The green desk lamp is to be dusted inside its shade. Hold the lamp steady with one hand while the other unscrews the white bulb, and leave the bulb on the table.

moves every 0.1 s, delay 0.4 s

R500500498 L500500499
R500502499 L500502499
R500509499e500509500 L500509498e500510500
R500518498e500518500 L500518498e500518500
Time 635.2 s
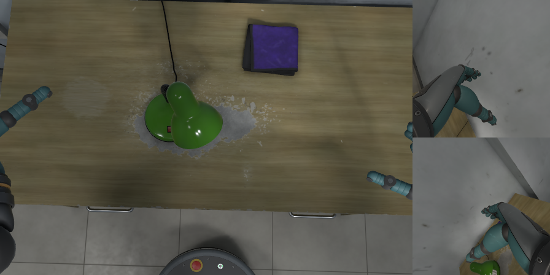C578 R568659278428515568570522568096t515488623i521606624m504606625r487607622l472604602e608705204 L431637300544516588590497456096t515512623i521394624m504394625r487393622l472396602e395681227

R500523498e499524500 L499523499e500523500
R500523499e498524501 L499523499e499522499
R500520499e499521501 L500520498e500520500
R499517498e501517500 L500517498e501518502
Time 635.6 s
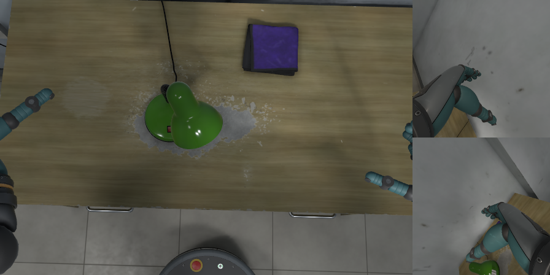C578 R568662278428515568570522568096t515488623i521606624m504606625r487607622l472604602e608707204 L431640300544516588590497456096t515512623i521394624m504394625r487393622l472396602e395682226

R499512498e503510499 L500511498e503515505
R500504499
hold
hold
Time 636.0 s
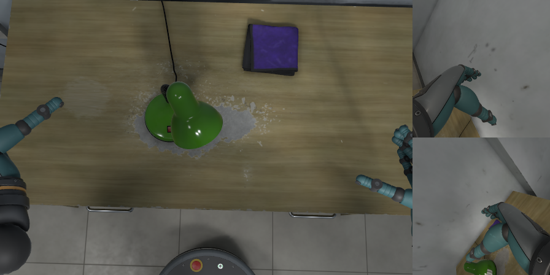C578 R568672278428515568570522568096t515488623i521606624m504606625r487607622l472604602e607717205 L431650300544516588590497456096t515512623i521394624m504394625r487393622l472396602e394692226

hold
hold
hold
Ri498500500m500487500r500495501
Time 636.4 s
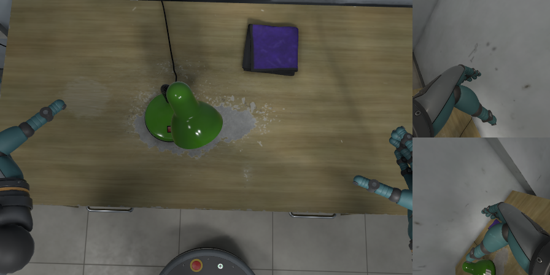C578 R568674278428515568570522568096t515488623i521606624m504606625r487607622l472604602e608720204 L431652300544516588590497456096t515512623i521394624m504394625r487393622l472396602e395696227

Ri496500500m500461491r500472499l501485506
Ri495500500m501443468r501440477l505454502
Rm502453453r502441452l507436478
Ri498500500m502476459r504465447l506452454
Rm501494478r502491467
Rl501499479
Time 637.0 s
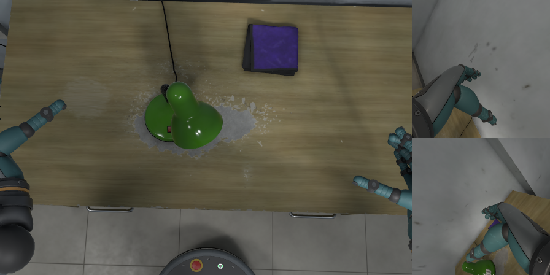C578 R568674278428515568570522568095t515488623i519606624m504591625r487598623l472602604e608720204 L431652300544516588590497456096t515512623i521394624m504394625r487393622l472396602e395696227

Rr500501497l500502494
R498501499499500501500t500504501i499496501r500500498l500501496 L500502500500501500500t500496501i500504501m500504500r500505500l500503502
R495504500496500503500t500510501i499490501 L500506502500504502500t500490501i500510501m500510500r500510500l500507504
R490507501493501506500t500511501i500489501 L499511504500506503500t500489501i500512501m500512500r500512500l500509505
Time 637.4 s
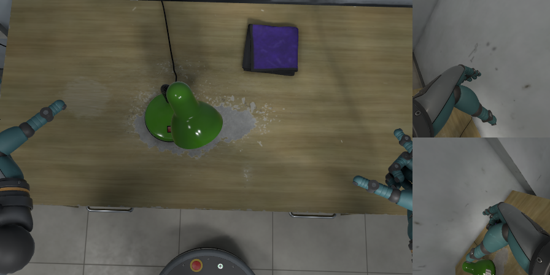C578 R567674278428515568570522568072t515488623i516605624m506544576r490540570l478538567e608720204 L431652300544516588590497456096t515512623i521394624m504394625r487393622l472396602e395696227

R485510503490501509500t500513500i500487500 L499516506500508504500t500487500i500512500m500512500r500512500l501509504
R483513503488501511500t500512500i500487500 L501521508500511505500t500488500i500511500m500512500r500512500l501510504
R483515504488501513500t500513500i500487500 L502526510500512506500t500488500i500511500m500512500r500512500l501509502
R482516504488501513500t500514500i500488500 L502530511500513506500t500493500i500511500m500512500r500512500l500508501
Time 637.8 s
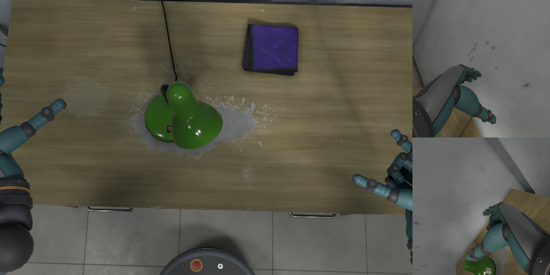C578 R567675278428515568569525568065t515492624i515601625m506544575r490540566l478539560e608719204 L432653301547516587588498453094t515508624i521399625m504398625r488398622l472398604e394697226

R482517504488501514500t500510500m500500499r500500499l501500499 L504533511500513506500t500495500i500504500m500505500r500505500
R482518503488501514500t500499500i500499500r500501500l501500500 L506535512500513506500t500496500i500504500m500504500r500504500l499504500
R481519503488501514500t500501500i500499500 L507537512500512506500m500502500l500504500
R481520504489501515500t500507499i501490499l500500499 L508538512500511506500t500499500m500501500
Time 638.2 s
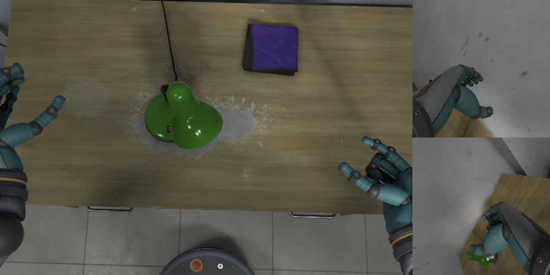C578 R559680280427515567564547560041t515507624i515584625m506544575r490540566l478539560e610713204 L433663304558521579580504440063t515492624i521414626m504414625r488414622l473411609e390701217

R481521504490501515500t499500500i500499500m500500501l500499500 L509539511501510505500t500489499i500507499m500504499
R482522503490501515500t500502500i500498500l500499500 L510538510501509504500t500499500i500501500m500501500
R482522502490501516500t500499500i500504500l500500501 L510538510500508504500i500499500
R482524503491501516500e491522506 L511538510500507504500t500504500
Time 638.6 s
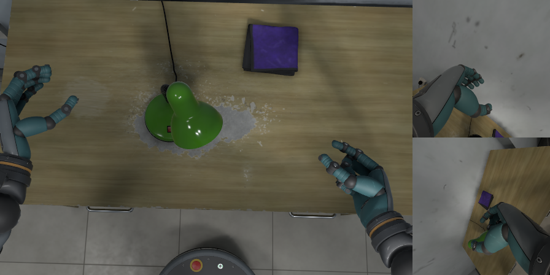C578 R551688283425511566553570548032t515514624i515578625m506544574r490540566l479539560e608713209 L435679310570527566566511426051t515487624i521421626m504421625r488420622l472418609e388703210

R482525503492500516500i500502500 L512538509501506503500m500499500
R482526502492500516500r500499500 L513539509501505503500
R482526502492500516500 L513539508501504503500
R482527502492500517500 L513538508501504502500
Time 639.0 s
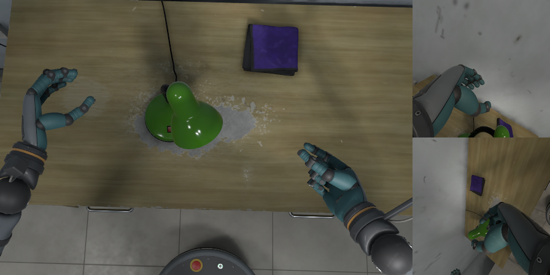C578 R542698285425503566534587535027t515517624i515574625m506544575r490541566l479539560e605719213 L440697315577532556554516417045t515483624i521423625m504422625r488421622l473419609e388707210

R482528502493500517500 L513539508500503502500
R482529502494499517500 L513538507500502502500
R482530502494498517500 L514538507501502501500
R483530501494498517500 L514538507501501501500
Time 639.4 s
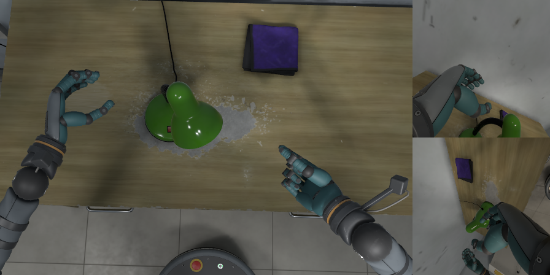C578 R534709286425493566511597523027t515518624i515576625m506544575r490540566l478539560e601730213 L445714319580535550546519413048t515485624i521422625m504422625r488421622l473419609e390714214

R483531501494498517500 L514538506
R483532501495497517500 L514534505501500501500
R482533501495497517500 L512529504
R483534501495496517500 L510524503500500501500
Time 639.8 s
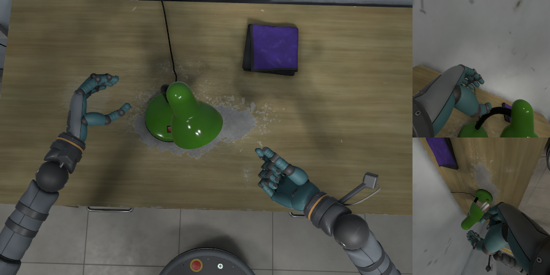C578 R526721288428480567485598513027t515518624i515576625m506544575r490540566l478539560e595742208 L451731323581536546541521411048t515485624i521422625m504421625r488421622l473419609e395723218

R483534501496495517500e473520489 L507518502
R483534501496495517500 L505511501
R483535501496494517500 L503505500
R485534501497494516500
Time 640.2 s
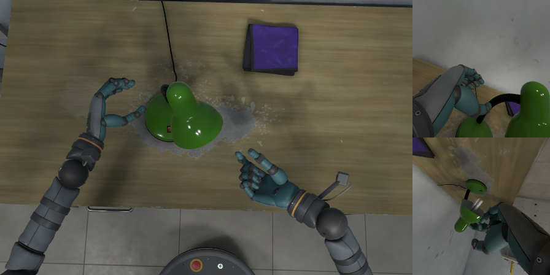C578 R518735289433467566459591504027t515518624i515576625m506544575r490540566l478539560e586753201 L457747326581536546541522411048t515485624i521422625m504421625r488421622l473419609e402734221

R486531500497494514500
R489526500498495512500
R492519500499496509500
R495512499499497506500
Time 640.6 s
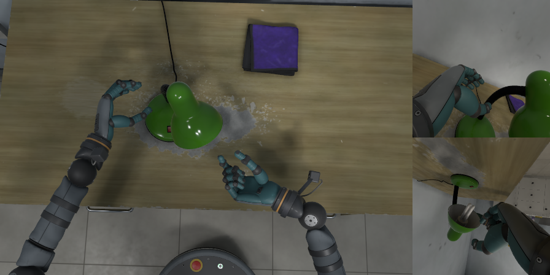C578 R511750290438454564436577494027t515518624i515576625m506544575r490540566l478539560e574761197 L459753327581537546541522411048t515485624i521422625m504421625r488421622l473419609e405737222

R498505499
hold
hold
hold
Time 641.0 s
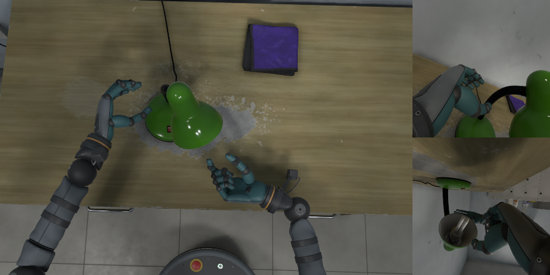C578 R505761290443445561424563486027t515518624i515576625m506544575r490540566l478539560e563765198 L459753327581537546541522411048t515485624i521422625m504421625r488421622l473419609e405737222

hold
L501499498
R502499498 L501498498
hold
L501499498
hold
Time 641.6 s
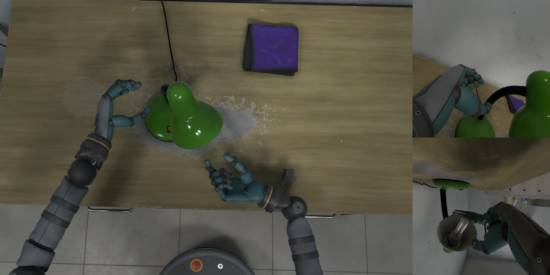C578 R505763290443444560422561484027t515518624i515576625m506544575r490540566l478539560e562765199 L459753327581537546541522411048t515485624i521422625m504421625r488421622l473419609e405737222

hold
R496501506 L510502504
R492502514499499500500t500507499i500493499m500500499r500500499l500500499 L519505508t500497500i500503500m500503500r500503500l500503500
R489503520497498500500t500501500i500499500r500501500 L524508511t500495500i500505500m500505500r500505500l500505500e525518512
R488503521497498501500t500507499i500493499r500500499 L524508512500499500500i500505500m500505500r500505500l500505500e527518512
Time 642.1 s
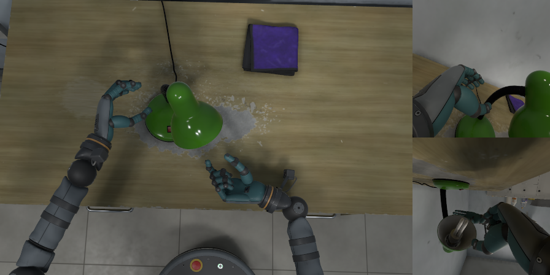C578 R505763290443444560423561484027t515518624i515576625m506544575r490540566l478539560e562765198 L459753327581537546541522411048t515485624i521422625m504421625r488421622l473419609e405737221

R488499519498498501500t500498501i500502501r500500501l501500500e497492526 L521508509t500496500i500505500m500505500r500505500l500505500e523512510
R489494516498499500500t500500501i500500501m500500501e502490524 L514505506t500496500i500505500m500505500r500505500l500505500e518508508
R492492512t500502501i500498501e501493518 L508502503i500505500m500505500r500505500l500505500e511504505
R494492507499499500500t500504500 Lt500496500i500505500m500505500r500505500l500505500
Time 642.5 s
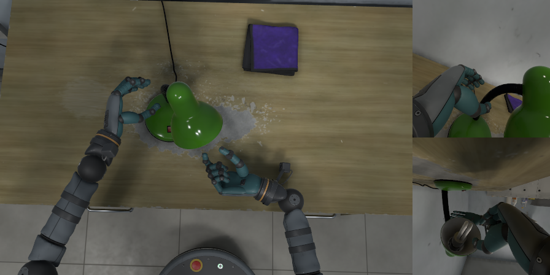C578 R502764296443445561423561482022t515521624i515573625m506544574r490540566l478539559e559764205 L465755330581537546541522411044t515483624i521424625m504424625r488423622l473422609e411742225

R497495503499499500500t500505500i499494500 Lt500496500i500505500m500505500r500505500l500505500
Rt500505500i500494500 Li500505500m500505500r500505500l500505500
Ri500494500 Lt500496500i500505500m500505500r500505500l500505500
Rt500504500i500494500 Lt500496500i500505500m500505500r500505500l500505500
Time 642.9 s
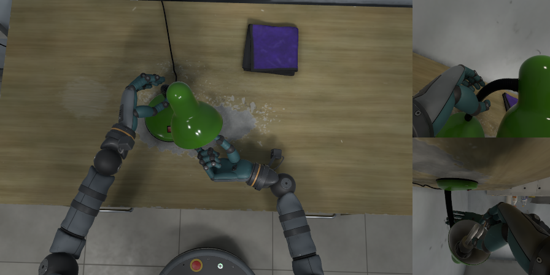C578 R497762304442446561423560479022t515522624i516573626m506544574r490540566l479539559e559761214 L472758334580537547541522412033t515478624i521431625m504430625r488430622l472428609e418746228

Rt500504500i500498500 Lt500496500i500505500m500505500r500505500l500505500
Rt500501500i500497499 Lt500496500i500501500m500500499r500505500l500505500
Rt501511497i502486496m500500498r500500498l500500499 Lt500493499i500505499m500502499r500505500l500505500
Rt502523492i504474490m500500497r500500497l500500497 Lt501480494i499511496m500506498
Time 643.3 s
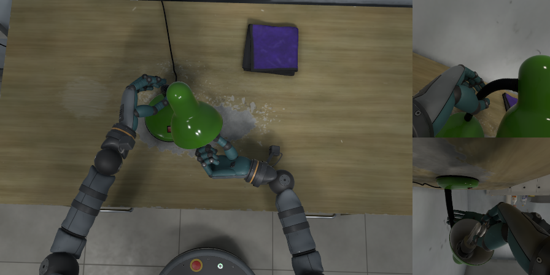C578 R496761305441447561423560478013t515527624i515567626m506544574r490540566l479539559e559761215 L472758334580537547541522412023t515474624i521436626m504436625r488436622l472434609e419746228

Rt504531487i506467485 Lt503468487i499519492m500510496
R501499499501501500500t504532486i506467484m500500497r500500497 Lt504466484i499520491m500511495
R501499498503503497500t506532485i507466483m500500497r500500497l501501498 Lt504465484i499521491m501512495r501506498l500501500
R501500498508507491500m500500497l501501498 Ll500502500
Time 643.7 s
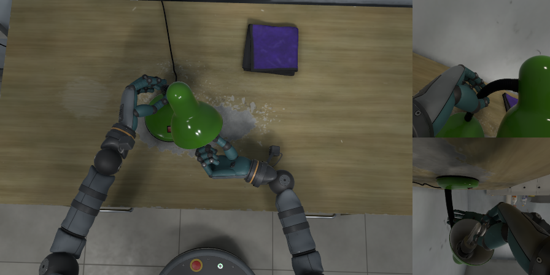C578 R496761305441447561423560478010t515529625i515565626m506544574r490540566l479539559e559761215 L472757334580537547541522412019t515472625i521438626m504437625r488442622l472440609e418746228

R501501499517515481500t504528488i506468485m500500497r500500497l501501498
R501502499524522473500t502524490i505471487m500500497r500500497l500500498
R501501499526524473500t498526489i506470486m500500497l500500498
R501500499524522475500t494530487i506468484m500500497r500501497l500500498
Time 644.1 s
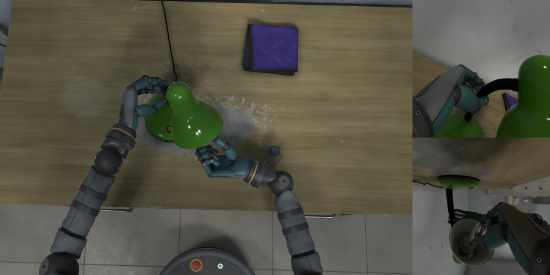C578 R496761305442447561424562481006t515532623i516563625m506544570r490540562l479539556e559761214 L472758334580537547541522412016t516469624i521439625m504438625r488443622l472442609e419746228

R501499499523521476500t493531486i506466483m500500497l500501498e480508482
R501499499525522474500m500500497
R501499498527525471500t495530486m500501498r500501499l500501499
R501499499529526470500
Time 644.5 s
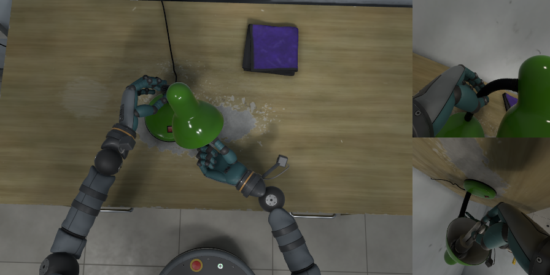C578 R496761305441447561449583524006t523532623i516562625m506544567r490540559l479540553e560764206 L472758334580537547541522412016t516469624i520439625m504438625r488443622l472444609e419746228

R501499499526524472500e473500497
R501499499515515483500i506465482r499501499
R501499499505506494500
hold
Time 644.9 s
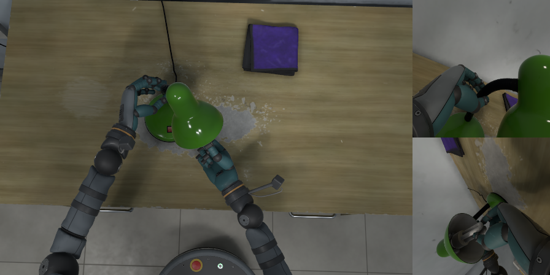C578 R496761305442446561498576565006t518533623i516563626m506544563r490541557l478541552e548767197 L472758334580537547541522412016t516470624i520439625m504439625r488443622l472444609e418746228

hold
R502499499499499501500t498522491i504475489r500501500
R502499500499498502500t499507498i501492498r500501500
R502498500499498502500t500499500i499500500r500499500
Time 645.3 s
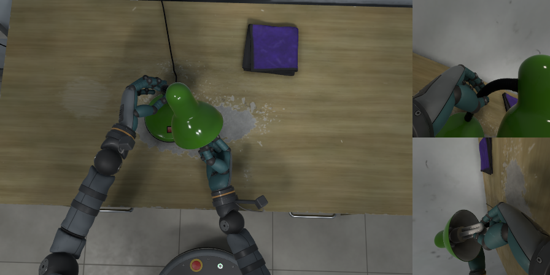C578 R496761305441447561532554578006t517533623i516562625m506545563r490542556l478541551e540767196 L472758334580537547541522412016t516470624i520439625m504439625r488443622l472444609e418746228

R502498500499498502500t501499500i497501500r500499500
R500499499499498502500t502498500i499501500
R500499499499499502500t501498500i499501500
R500499499498499502500t501493500i500505499m500499502r500500502l500499501
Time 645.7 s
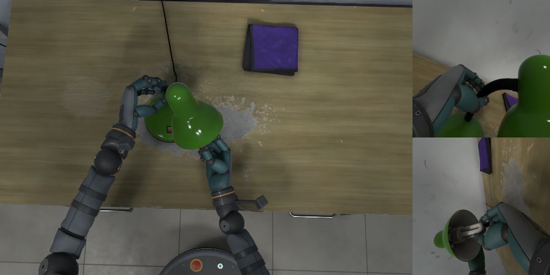C578 R496762304441447561531555577006t516532624i519563626m506545563r490542556l478541551e540767195 L472758334580537547541522412016t516470624i520439625m504439625r488443622l472444609e418746228

R500500500496497504500t499488500i499510499m500500503r500499504
R501501500486487514500t499491501i500511499m500498507l501498505
R502500500476478525500i500505500m500499508r500499506l501499504
R501499498474476528500t499499500i500499500m500499507e527499513
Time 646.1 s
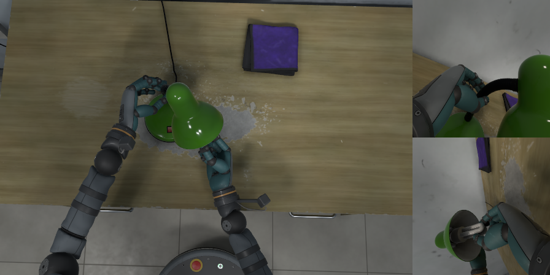C578 R496761304442447561528557577011t517530624i516566626m506545563r490541556l478541551e541767196 L472758334580537547541522412016t516470624i520439625m504439625r488443622l472444609e418746228

R500498498476477526500t499500500r500500504l500500502e545493525
R500500499476478525500m500500502r500500502l500500502
R502502500474477525500r500500502
R501500499474476527500t500503500i500498500l500500503
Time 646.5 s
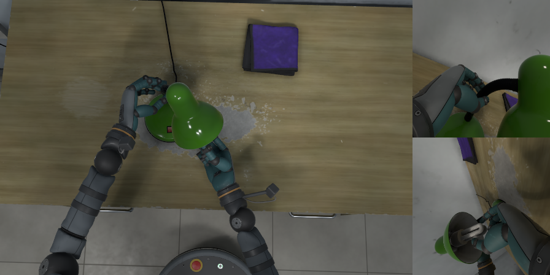C578 R496762305442447561501575566025t516520624i515576625m506543570r490540561l479539555e544767196 L472758334580537547541522412016t516470624i520439625m504439625r488443622l472444609e419746228

R500498499472474530500t500505500i500496500
R500498499474476529500
R501497499485485517500t500504500i500496500
Rt500504500i500496500
